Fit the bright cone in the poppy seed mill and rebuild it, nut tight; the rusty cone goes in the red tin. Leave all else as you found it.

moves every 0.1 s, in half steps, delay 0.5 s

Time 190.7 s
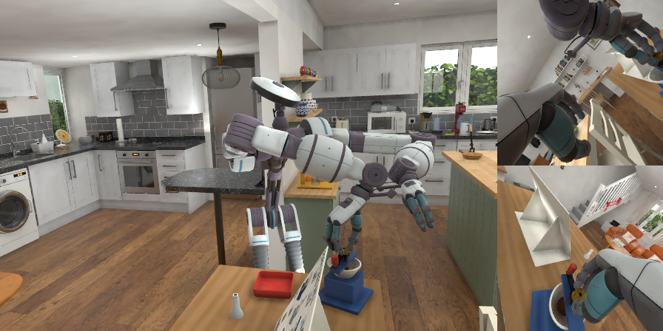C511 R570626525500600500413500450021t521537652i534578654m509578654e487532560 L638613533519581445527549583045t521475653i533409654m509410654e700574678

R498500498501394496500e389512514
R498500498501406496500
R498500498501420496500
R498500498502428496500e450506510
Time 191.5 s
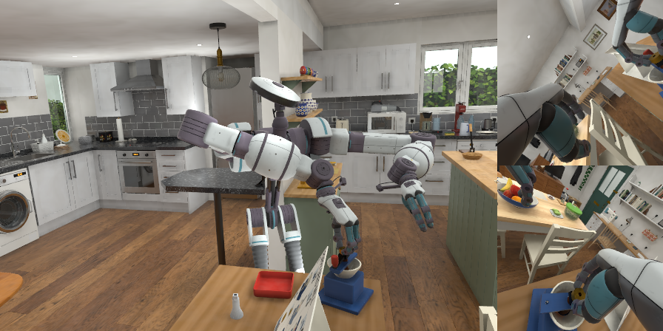C511 R569626524498600498552499414021t522537652i534578654m509578654e447530564 L638613532519581445527549583045t521475653i533409654m509410654e700574678

R500500498t499512497i499494499m500495498
Rt500505499i499498500m500498500
Rt501500500i500501500m500501500
R500502498500508500500t500499500
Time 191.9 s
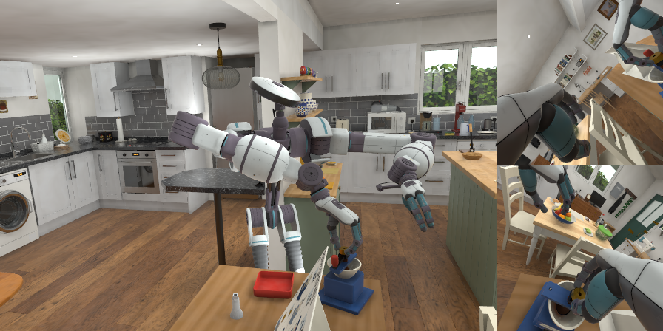C511 R569626524499600498576499435021t522537652i534579654m509578654e444530565 L638613532519581445527549583045t521475653i533409655m509410654e700573678

R500504498500534500500e499538490 Le500502500
R502502500500564498500t500499500i500501500m500501500e505568480
R500502500500582498500t500498500i500502500m500503500
R502500498500594500500t500494500i500506500m500508500
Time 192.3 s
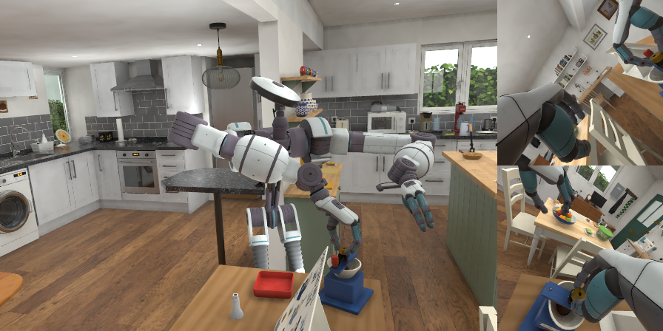C511 R569625524500600499576499435023t522536653i534580654m509579654e443530565 L638613532519581445527549583045t521475653i533409654m509410654e700573678

R506496501498604502500t500494500
R506500503500608502500t500495500i499504500m500504500e613496480
R506500501500610502500t500498500e623484487
R502500500499612504500t499500500
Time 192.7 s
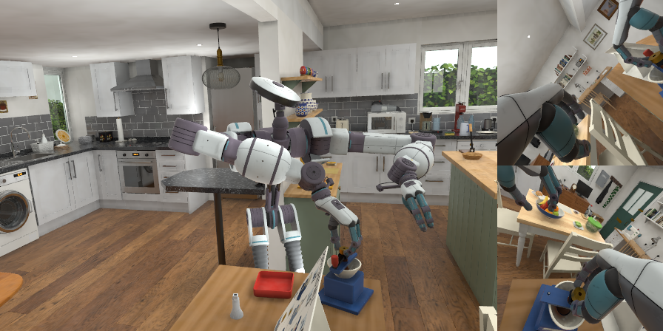C511 R569626524501600500551499414026t522534653i534581654m509580654e446539562 L638613532519582446527549583045t521475653i533409654m509410654e700574678

R502500500499612504500e621494497
R502502502501610504500e610490504
R502496500501610504500t500501500e600502505
R502496500501610504500e588504507
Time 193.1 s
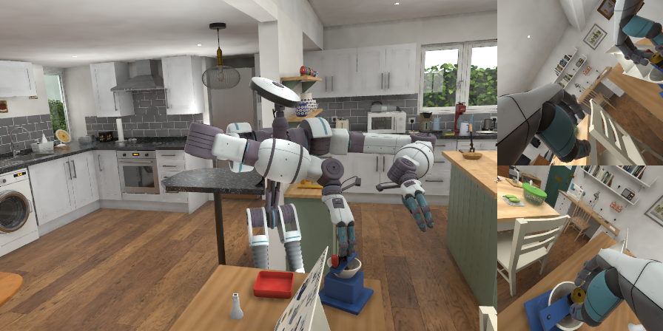C511 R569626524503600500466501406039t522528653i534587654m509587654e466538558 L638613532520582445527549583045t521475653i533409654m509410654e700574678

R500502500502612502500e573500509
R502496498500612500500
R500498498500610500500
R498502498502610500500
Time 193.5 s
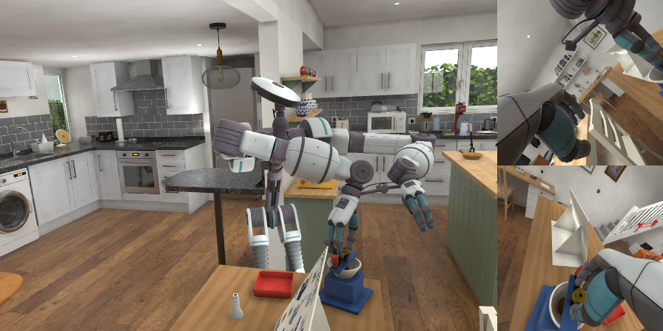C511 R569626524502600499408502462038t521528653i533587654m509587654e488538558 L638613532520581445527549583045t521475653i533409654m509410654e700574678

R498500498502610498500e487534490
R500500500502612498500
R500498500502612496500
R500500500502612496500e420508492
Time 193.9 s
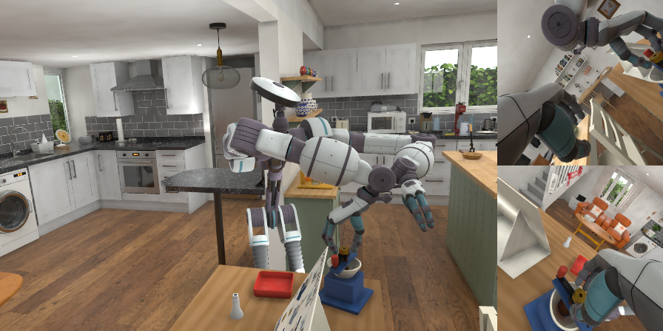C511 R570626524501600498406502533038t521529653i533587654m509587654e498542559 L638613532520582445527549583045t521475653i533409654m509410654e700574678

R498498500502612496500e400508493
R498496500502610496500
R498498500501610494500
R500498500501612494500
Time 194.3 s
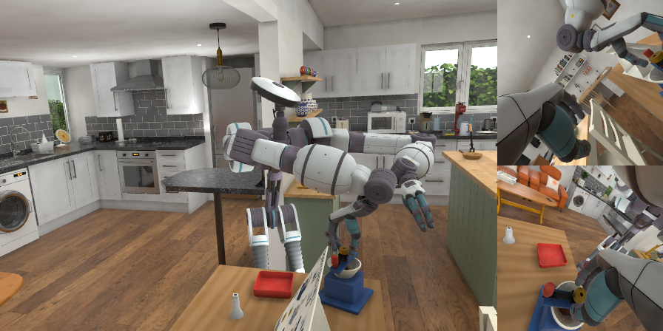C511 R570626524500600498461502592038t521529653i533587654m509587654e491548557 L638613532519582445527549583045t521475653i533409654m509410654e700574678

R500496502501612494500
R500496502501606494500e403438530
R500494502499596492500
R502496502499560494500
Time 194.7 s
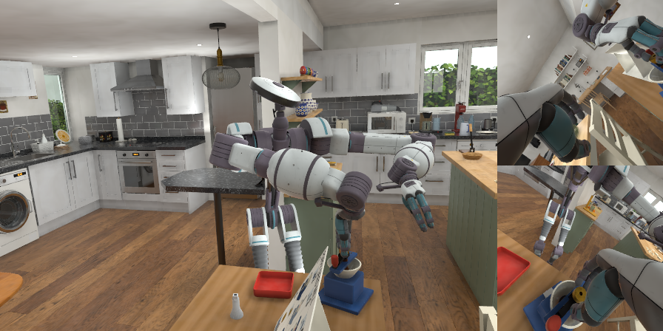C511 R569626524498600498541502591038t521529653i533587654m509587654e469547556 L638613532519582445527549583045t521475653i533409655m509410654e700574678

hold
hold
hold
R498498500500500498500
